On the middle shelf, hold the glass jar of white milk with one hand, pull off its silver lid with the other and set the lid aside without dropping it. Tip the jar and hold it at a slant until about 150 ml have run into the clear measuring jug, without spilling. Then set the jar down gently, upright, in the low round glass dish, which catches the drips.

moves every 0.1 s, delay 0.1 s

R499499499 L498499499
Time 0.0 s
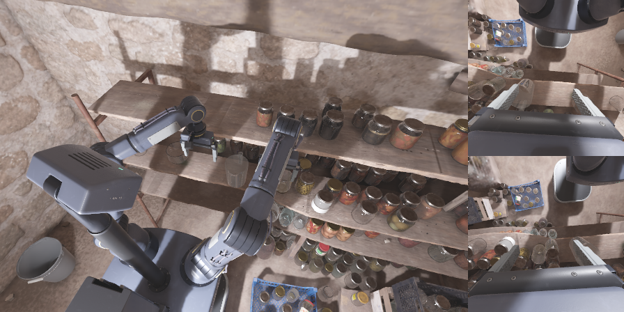C549 R541664370500600500403500525110e508626302 L469664394500600500403500525110e403626357

R501500499502500499500 L498499499500501500500
R506500499504501498500 L497499499501502499500
R512501498508501497500 L495499498502504498500
R518502498512501496500 L493498497503506498500
R524503497515502494500 L491498497504508497500
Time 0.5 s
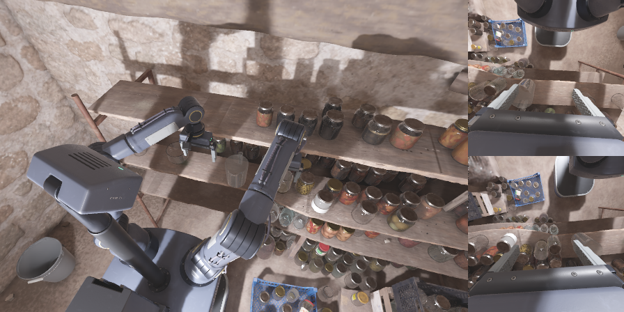C549 R546665370503599511404500526110e505625298 L468664393502600502405501530110e400625356

R528502497517502493500 L490497497505509496500
R529502498518502493500 L489497496505510496500
R529502498518502494500 L489497496505511496500
R529503498518502493500 L489497496505512496500
R529502497519502493500 L488496496506512496500
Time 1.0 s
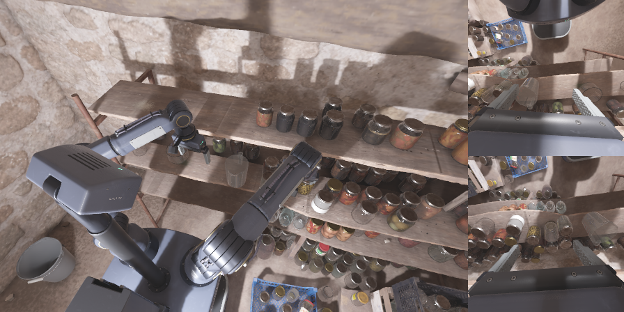C549 R562667369515590541405502531110e497625292 L463663392510599510412504548110e388623352

R529501497519502493500 L488496496506511496500
R529501496518503493500 L489497495506511496500
R529501496517503493500 L489497496505511496500
R529500497518502493500 L489497496505512496500
R529500497518502493500 L489497496505511496500
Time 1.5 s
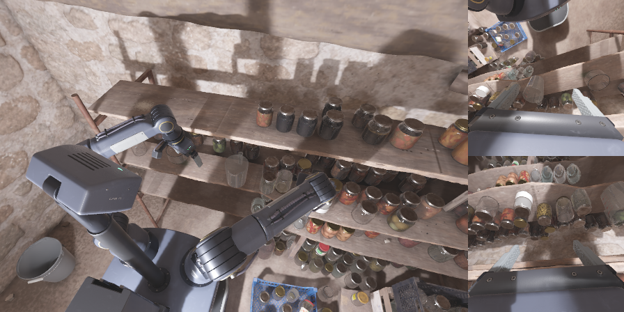C549 R578668368527569567406503535110e495625289 L457661390520596517425504566110e376622349

R528501496518502494500 L489497496505511496500
R528501496518502494500 L489497496506511496500
R528500496518503493500 L489497496506511497500
R527499496517503493500 L490497496504510497500
R526500495516502494500 L492497497503508497500
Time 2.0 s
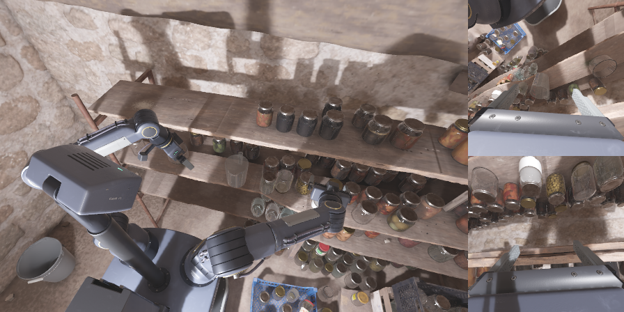C549 R594669366537541584408501540110e501626291 L452660388530593521440501580110e364624346

R521499496513501495500 L494498497503506498500
R515498497509501496500 L495498498502504498500
R508498499506501497500 L496499498501503499500
hold
hold
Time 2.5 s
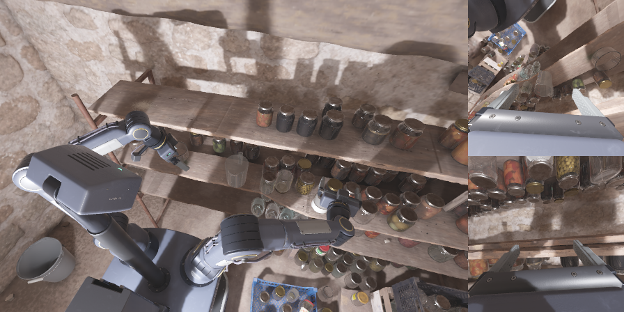C549 R601669365540526588409500541110e506626299 L451660387534591522446500584110e360625345

L499499500
hold
R498498499
R497497499
hold
hold
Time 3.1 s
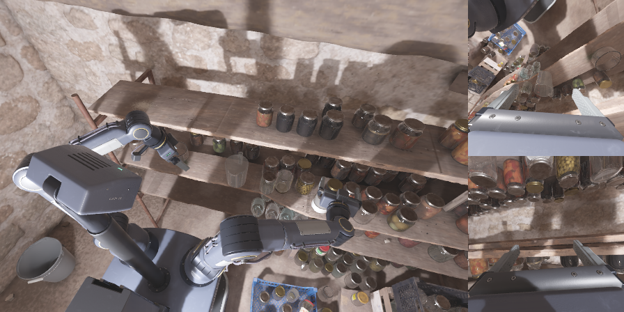C549 R601668365540526588409500541110e506626298 L451659387534591522446500584110e361625345

hold
R499500500 L499500499
R499503500e500503501 L499503499e500503500
R499507499e499508500 L499508499e500508500
R499513499e499514500 L498513500e500514500
R499517499e499518500 L498517500e500519500
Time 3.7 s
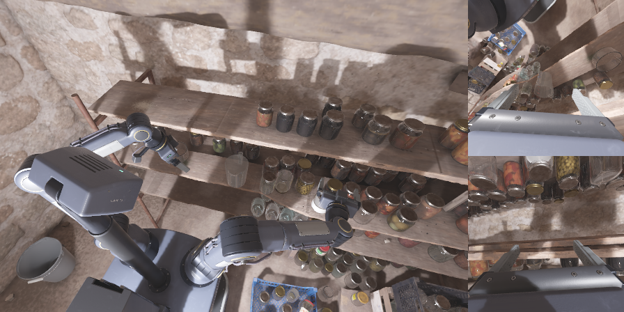C549 R601672365540526588409500541110e506629298 L451663387534591522446500584110e361628345

R498522500e500521501 L499522499e499521500
R498526500e501522502 L499527499e499522499
R499525500e501522502 L499526500e499522499
R499521499e500521500 L499522500e500521500
R499519499e500521500 L499520500e500521500
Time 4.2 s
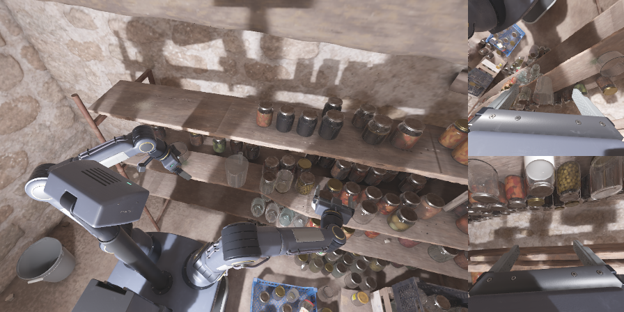C549 R601685365540526588409500541110e506640299 L451676387534591522446500584110e360639344

R499520499e500521500 L498521499e500521500
R499520500e500521499 L499520499e500521500
R499520500e500521500 L499520499e500521500
R499520499e499521500 L499520500e500521500
R499520500e499521500 L498520500e500521500
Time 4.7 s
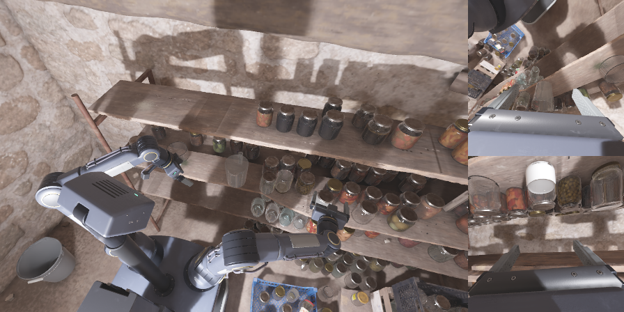C549 R601696365540526588409500541110e506651299 L451687387534591522446500584110e360650344

R499519500e499521499 L499520500e500522500
R499520500e499522499 L499520499e500522500
R499520499e499522499 L499520499e500522500
R499521499e499522500 L499522499e499522500
R499521499e500521500 L499522500e499522500
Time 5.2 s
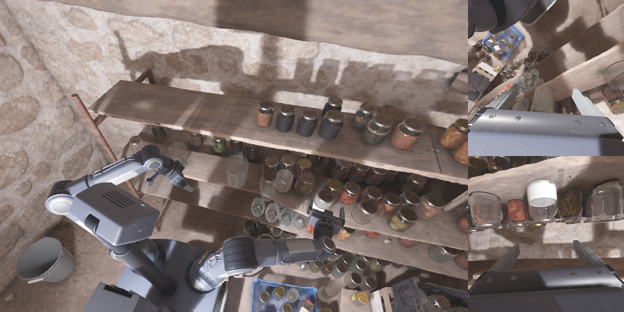C549 R601707365540526588409500541110e506663299 L451698387534591522446500584110e360662344

R499520499e499521500 L499521500e500521500
R499520500e499521500 L499520499e500521500
R499520500e499521500 L499521499e500521500
R499519500e499521499 L498520500e500521500
R499516499e498521498 L499516500e501521500
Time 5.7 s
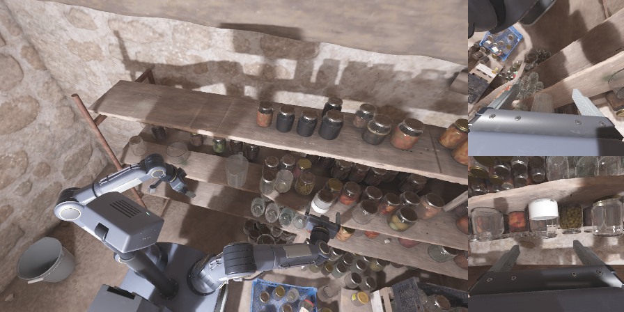C549 R601718365540526588409500541110e506674299 L451709387534591522446500584110e360673344

R499512499e498519497 L499512499e501519500
R499505499e498510498 L499506499e501510500
hold
L499500500
hold
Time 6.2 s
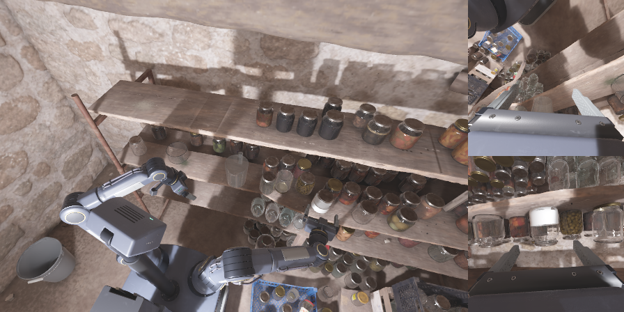C549 R601721365540526588409500541110e505679298 L451712387534591522446500584110e361678344

hold
R499500500
R501501503
R503502509
R507504517
R511507524
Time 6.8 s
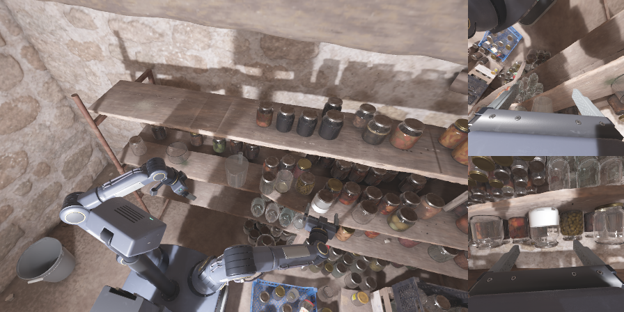C549 R603723368540526588409500541110e508679301 L451713387534591522446500584110e361678344

R513508528
R514508530
R512506525
R508504517
R505502512500501500460
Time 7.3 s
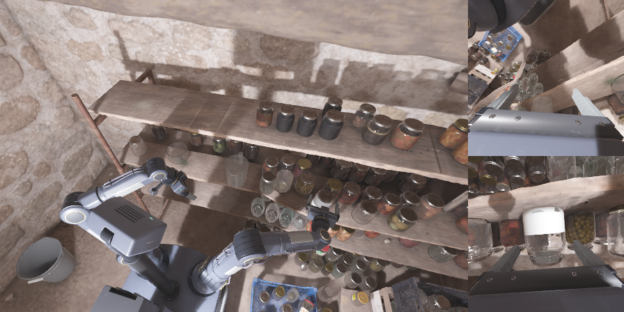C549 R609727382540526588409500541110e515682313 L451713387534591522446500584110e361678344

R503502509500500500460
R502501506500500500460
hold
hold
R498499499501500500460
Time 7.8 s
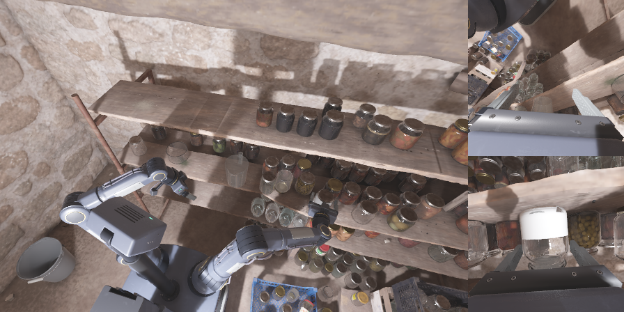C549 R611728385540526588409500542089e517683316 L451713387534591522446500584110e361678344

R498499499501500500490
R498499499500500500490
R498499500500500500490
hold
hold
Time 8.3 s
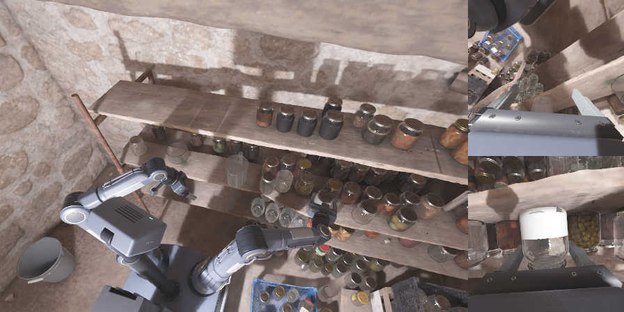C549 R611728385540526588409500542088e517682316 L451713387534591522446500584110e361678344

hold
hold
R495492496500499500500 L501499499
R490486492500498500500 L504498499
R481479484501496500500 L508496498
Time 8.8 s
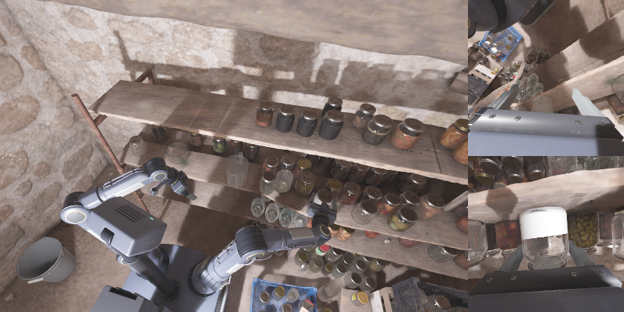C549 R609727384539527588409500541088e516682315 L451713387534591522446500584110e361678344

R471478477501493499500 L510495498500501500496
R460482472501489499500 L514494498500502500500
R453490473501486500500 L516493498501502500493
R447494482500484500500 L520492498501502500500
R444495493500482499500 L523491497500502499490
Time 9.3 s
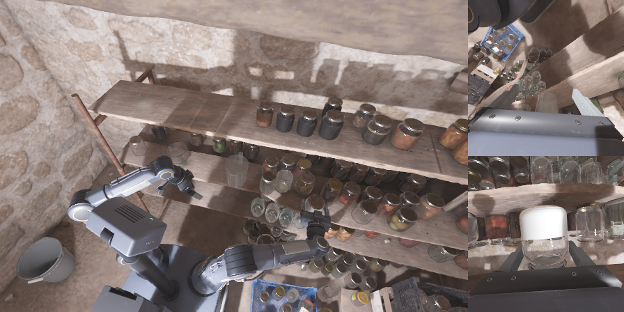C549 R591720372523526594403499524088e507679300 L459710387534592521448500585105e367676346

R442496504501481499500 L525490497500502499500
R442498510501480500500 L525489497500502500500
R442498513500480500500 L525489497500502500500
R445498513500481500500 L525490498500502499495
R444497512501481500500 L525490498500503499500
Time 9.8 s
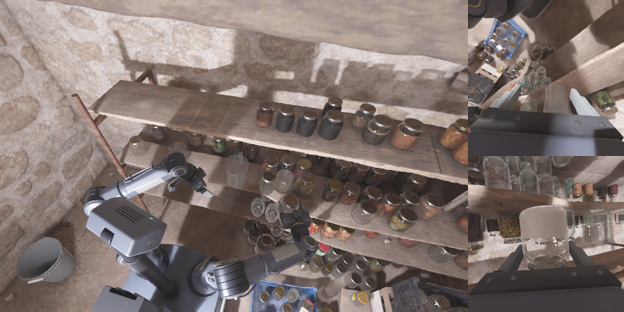C549 R562719375491526596400500491088e500679288 L473704385535592520451500587095e380675349

R445498511501481500500 L525490497500503500497
R444498511500480500500 L525490497500502500500
R444498511500480500500 L525491497500502499497
R444498511501481500500 L525492498501502499500
R445498511501481500500 L524495499501502500500
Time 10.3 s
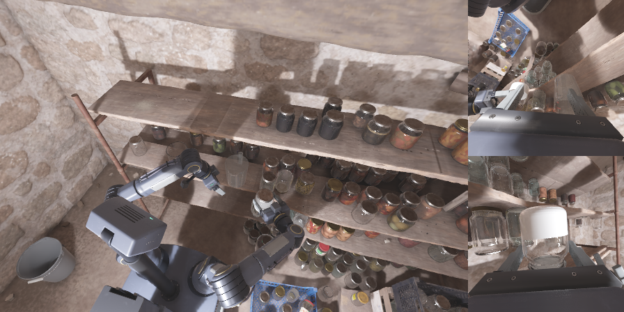C549 R531719382456526586411500454088e499681283 L488699384536591518455500589089e398677352

R445498510500481500500 L522501500
R446498510500481500500 L518507501500501499500
R449498509501482500500 L511509501500501499500
R455498507501484500500 L507510501
R466498505500488500500 L504509501
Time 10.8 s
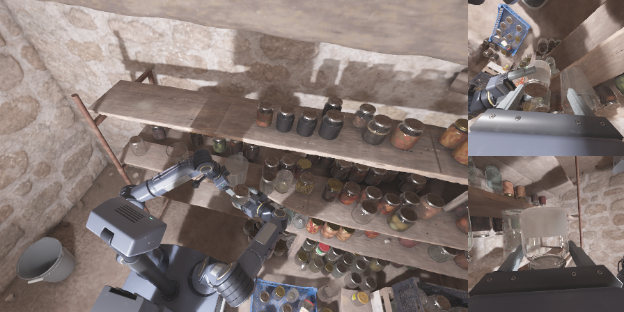C549 R504719387430526567431500428088e503681286 L497702385537591518457500590089e406680353

R477498503500492500500 L502506501
R489498501 L500502500
hold
R499498499
hold
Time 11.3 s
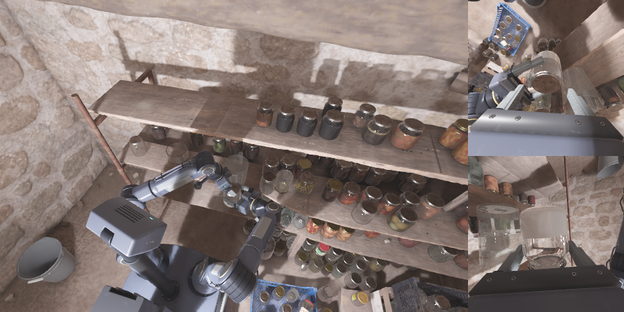C549 R498719388426526562436500423088e504681287 L498704385537591518457500590089e407680354

hold
hold
L498498499
L497498498
hold
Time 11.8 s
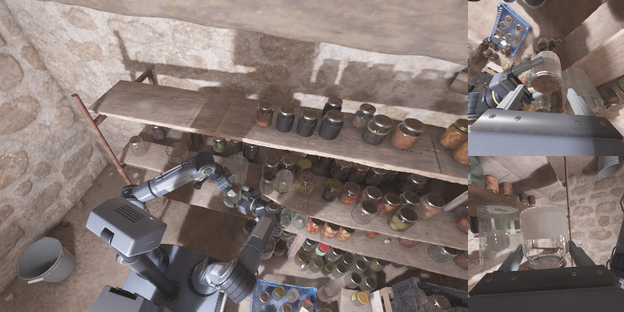C549 R498719388426526562436500423088e504681287 L498704385537591518457500590089e406680354

hold
hold
L501506501
L504513502
L506518503
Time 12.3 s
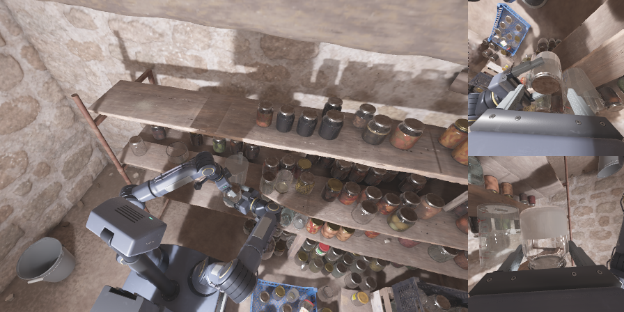C549 R498719388426526562436500423088e504681287 L499707386537591518457500590089e406680354

L506518503
L504514502
L502508501
L500503500
hold
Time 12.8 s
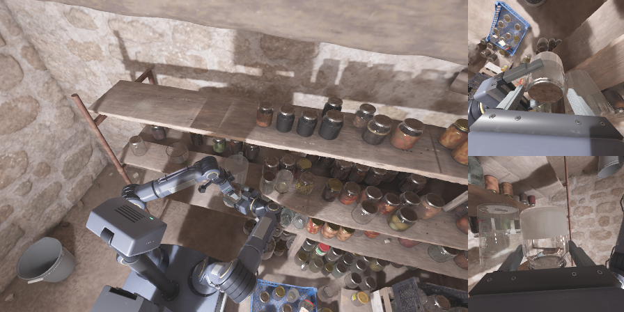C549 R498719388426526562436500423088e504681287 L501713387537591518457500590089e407680355

hold
L499499499500500500460
L499499499500500500460
L499499499500500500460
hold
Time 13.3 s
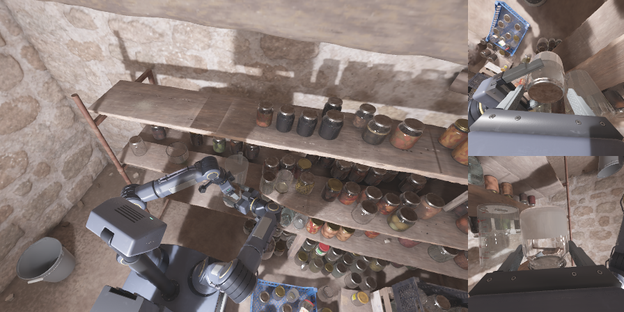C549 R498719388426526562436500423088e504681287 L501713387537591518457500590089e407680355

hold
L499499499500500500460
L499499500500500500490
L499499500500500500490
L498500500500500500490
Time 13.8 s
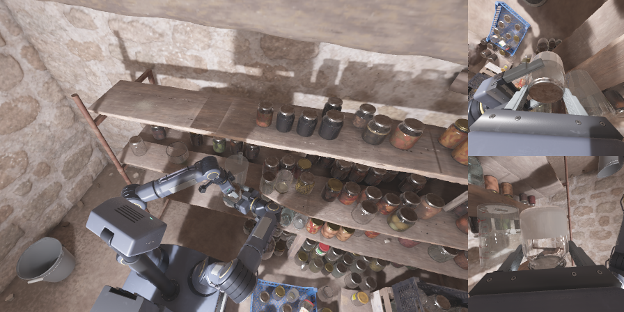C549 R498719388426526562436499423088e504681287 L501713387536591517457500590070e407680355

hold
hold
R499498499 L499499499
hold
hold
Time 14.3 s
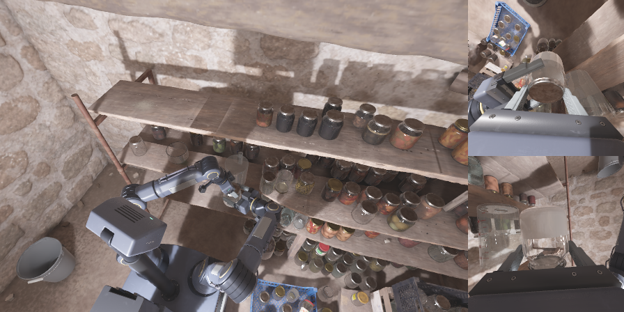C549 R498719388426526562436499423088e504681287 L501713387536592517457500590070e407680355

hold
L499497499
L499495499
L499493499
L498492499
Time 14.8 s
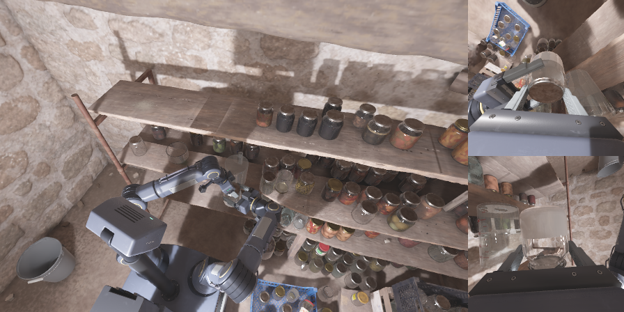C549 R498719388426526562436499423088e504681287 L501713387536592517457500590070e408680355

L498490499
L498492499
L499493499
L499492499
L499490499
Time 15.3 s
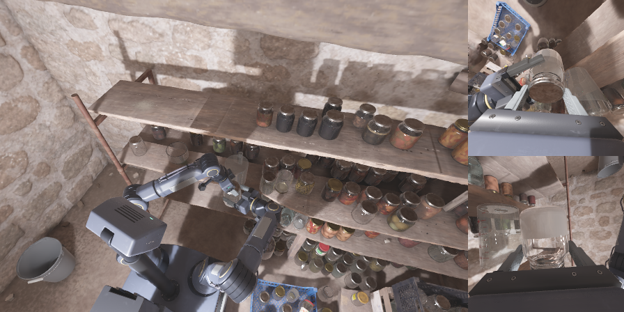C549 R498719388426526562436500423088e504681287 L501708387536592517457500590070e409681355

L498488500
L498487500
L498488499
L499492499
hold
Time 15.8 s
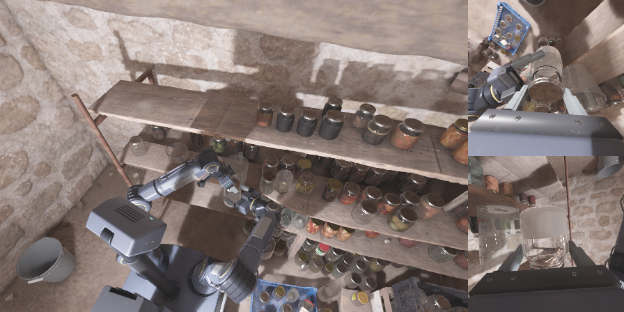C549 R498719388426526562436500423088e504681287 L501703387536592517457500590070e412682355

hold
hold
L492500501500499499500
L483500504501497498500
L471499508502495497500
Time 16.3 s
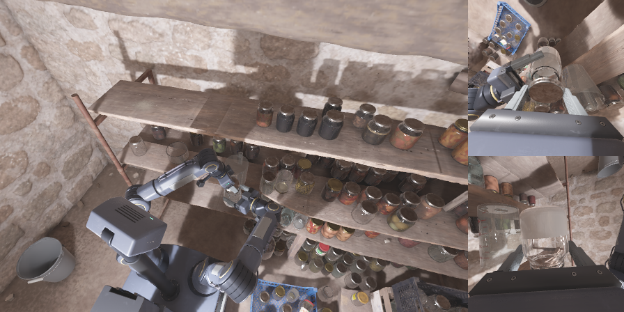C549 R498719388426526562436500423088e504681287 L499703388537591518456500590070e411681355

L462500511503493497500
L455501515503491496500
L452503518503490496500
L455508525504490496500
L461513533504490496500
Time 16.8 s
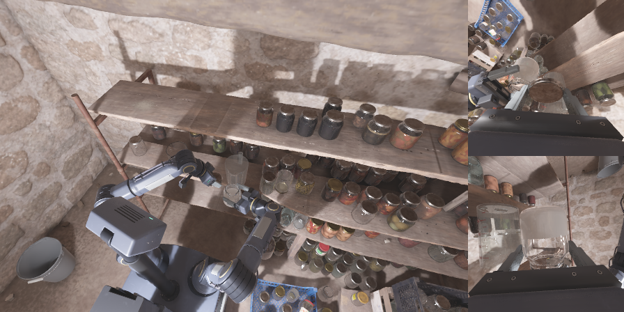C549 R498719388426526562436500423088e504681287 L479704395540587528443499582070e388676351

L471517540503491496500
L480520543503492496500
L485522545503493497500
L486522546503493497500
L487523545503493496500
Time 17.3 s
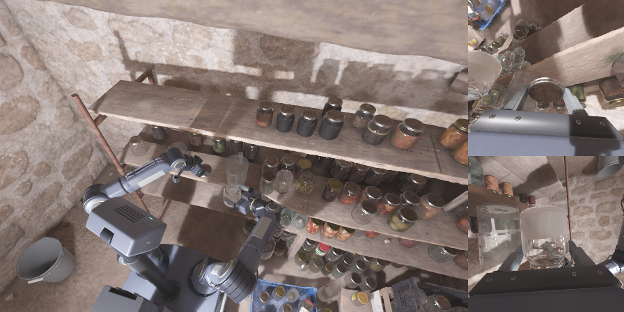C549 R498719388426526562436500423088e504681287 L466716420540582540431499572070e378676353

L488525544503493496500
L491529541503494497500
L494533537502495498500
L497535527501496498500
L500535518501497499500
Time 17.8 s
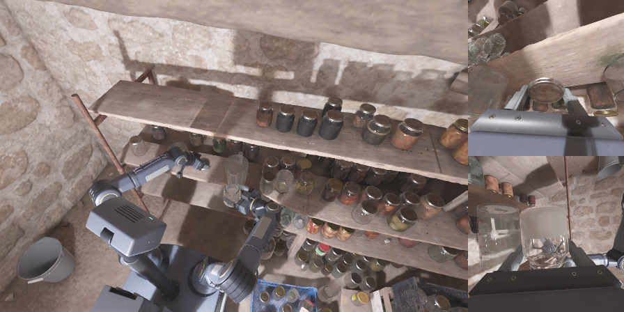C549 R498719388426526562436500423088e504681287 L462733441540579547424500564070e382678360

L502528510
L502520506
L501513503
L501509501
L500505500
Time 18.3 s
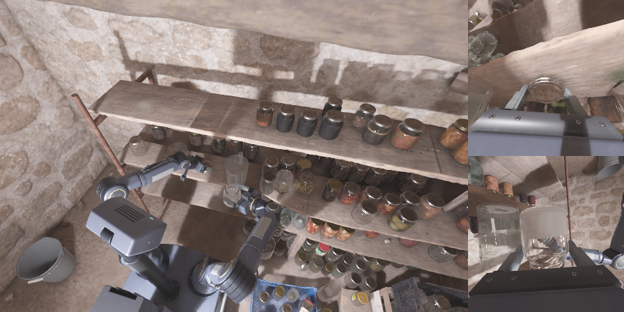C549 R498719388426526562436500423088e504681287 L463743444539579548423500563070e385679363

hold
hold
hold
hold
hold
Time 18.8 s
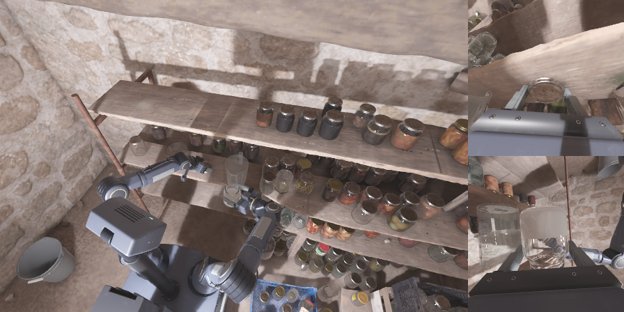C549 R498719388426526562436500423088e504681287 L463744444539579548423500563070e385679363

L500499499
hold
hold
hold
R496494500501502500500 L499499500500500500525
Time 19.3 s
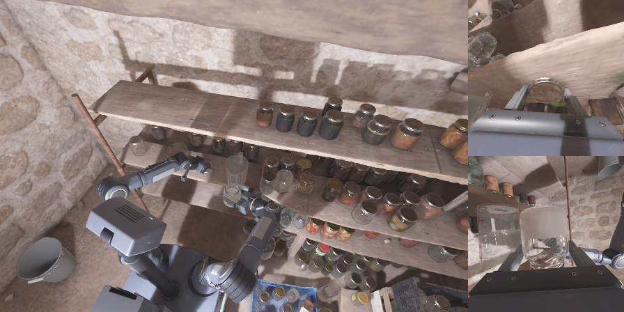C549 R498719388426526562436500423088e504681287 L463744444539579548423500563070e386679363

R493489500501504500500
R488482500500507500500 L499499499
R486477502500510500500 L499498498
R482471503500513501500 L498491497
R481469503500515501500 L496483496
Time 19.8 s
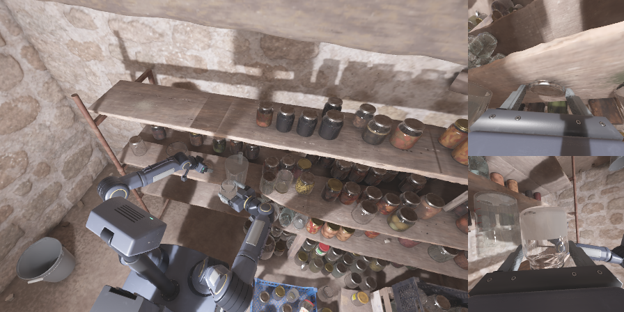C549 R493711389434526570427500432088e502683279 L463743444539579548423500563088e386679363

R481469503500515501500 L490471493
R482469505500515502500 L484462490
R483473507499514504500 L471463487500501500500
R486477510498514505500 L459470484500502500500
R491484512496512507500 L451479484500503500500
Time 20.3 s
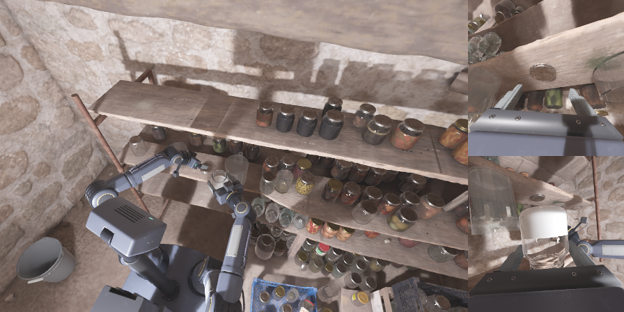C549 R484696393456525586410494456088e493687267 L452726439540579547424500565095e373677355

R494490514495510510500 L448484483499503500500
R498496516495509512500 L446487483499502501500
R499498517495508512500 L447488483499502501500
R500500517495508512500 L447488483499503501500
R501501516495508512500 L448488484499503501500
